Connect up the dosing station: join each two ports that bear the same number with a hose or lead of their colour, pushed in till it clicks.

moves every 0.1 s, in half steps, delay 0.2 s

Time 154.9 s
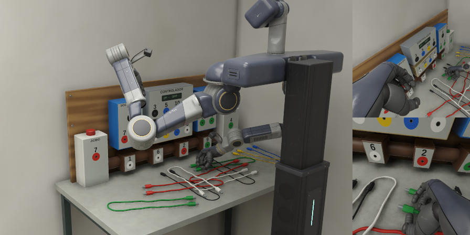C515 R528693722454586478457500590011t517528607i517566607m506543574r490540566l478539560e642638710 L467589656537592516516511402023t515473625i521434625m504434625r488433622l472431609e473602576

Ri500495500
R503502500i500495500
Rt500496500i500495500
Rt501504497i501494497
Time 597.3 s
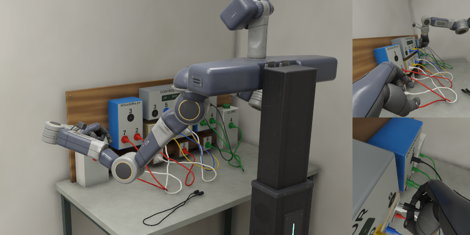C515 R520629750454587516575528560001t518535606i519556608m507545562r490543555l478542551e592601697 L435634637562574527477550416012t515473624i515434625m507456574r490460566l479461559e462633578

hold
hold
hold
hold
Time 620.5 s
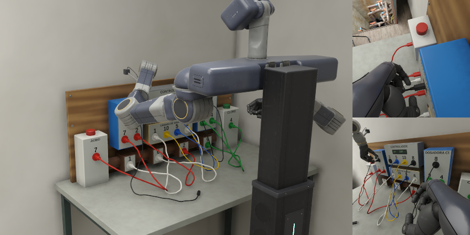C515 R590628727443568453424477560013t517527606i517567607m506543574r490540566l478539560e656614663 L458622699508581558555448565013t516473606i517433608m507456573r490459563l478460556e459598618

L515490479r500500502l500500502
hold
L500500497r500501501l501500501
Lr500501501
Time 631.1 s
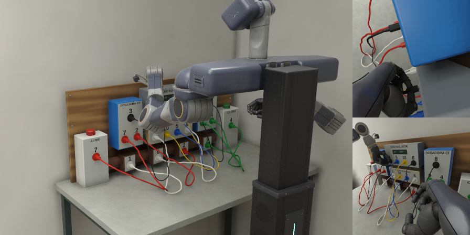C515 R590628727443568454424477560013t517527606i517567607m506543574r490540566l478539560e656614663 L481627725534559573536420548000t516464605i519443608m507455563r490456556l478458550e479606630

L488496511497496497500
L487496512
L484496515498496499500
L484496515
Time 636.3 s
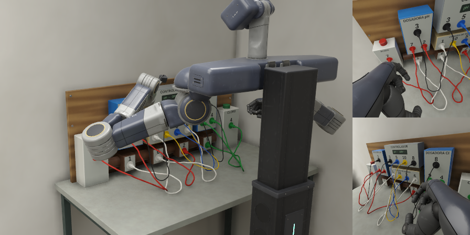C515 R590628727443568454424477560013t517527606i517567607m506543574r490540566l478539560e656614663 L475620645540589523567488427040t515491615i515416616m506456574r490460566l479461559e447607548

L472504444523550504500
L473502451524548502500
L477502456521544500500
L482502466514532499500
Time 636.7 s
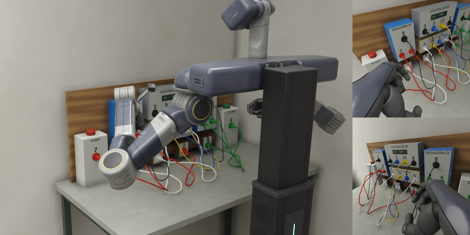C515 R590628727443568454424477560013t517527606i517567607m506543574r490540566l478539560e656614663 L470620634546586523536506407040t515491615i515416616m506456574r490460566l479461559e462619531

L490502478510522501500
L496500489
hold
L501500496500500500500
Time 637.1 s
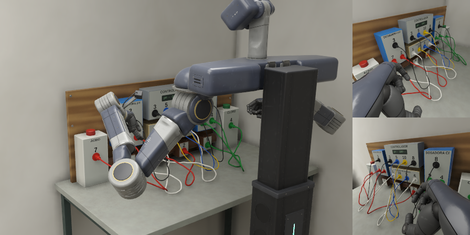C515 R590628727443568454424477560013t517527606i517567607m506543574r490540566l478539560e656614663 L467621629551584522519514403040t515491615i515416616m506456574r490460566l479461559e467623530

hold
hold
hold
hold
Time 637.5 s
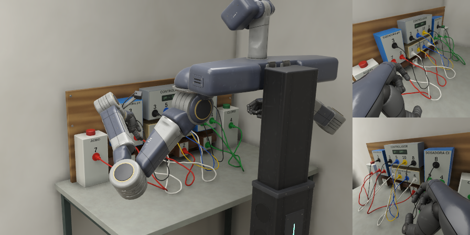C515 R590628727443568454424477560013t517527606i517567607m506543574r490540566l478539560e656614663 L467621629551583522519513403040t515491615i515416616m506456574r490460566l479461559e467623530

hold
hold
hold
hold
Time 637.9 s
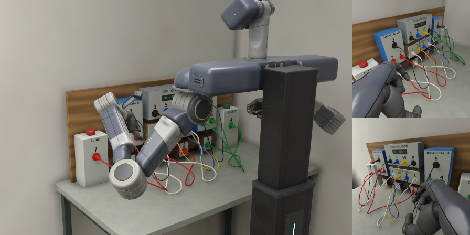C515 R590628727443568454424477560013t517527606i517567607m506543574r490540566l478539560e656614663 L467621629551584522519513403040t515491615i515416616m506456574r490460566l479461559e467623530

hold
hold
hold
hold
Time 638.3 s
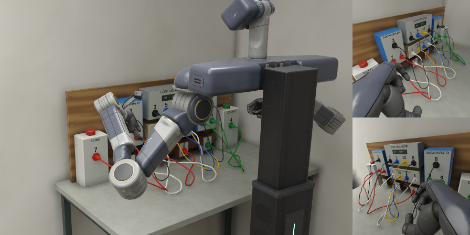C515 R590628727443568454424477560013t517527606i517567607m506543574r490540566l478539560e656614663 L467621629551584522519513403040t515491615i515416616m506456574r490460566l479461559e467623530

done
